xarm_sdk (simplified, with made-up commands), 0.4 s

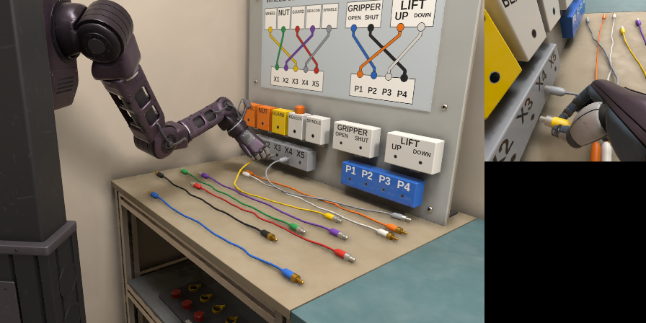R 511 -472 60, 60 -37 -71, -73 -61 -29, 2, tips 14 30 104, 13 50 105, 5 38 53, -8 36 47, -18 35 43. Base. Camera -761 -495 408, 96 7 -28, 8 -100 1
arm.set_servo_cartesian([511.3, -472.2, 59.9, -157.6, -39.7, -64.9])
arm.set_gripper_position(19)
arm.move_thumb(14.1, 30.0, 104.2)
arm.move_index(13.0, 50.5, 105.3)
arm.move_middle(5.3, 38.2, 52.6)
arm.move_ring(-8.2, 36.1, 46.9)
arm.move_little(-18.4, 35.1, 43.0)
base.move(0.0, 0.0, 0.0)

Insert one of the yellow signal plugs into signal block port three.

arm.set_servo_cartesian([511.2, -475.7, 57.7, -158.4, -39.1, -65.0])
arm.set_gripper_position(0)
arm.move_thumb(15.1, 44.5, 99.2)
arm.move_index(16.0, 34.5, 99.3)
arm.move_middle(5.3, 37.8, 53.0)
arm.move_ring(-8.2, 35.9, 46.9)
arm.move_little(-18.0, 34.4, 42.8)
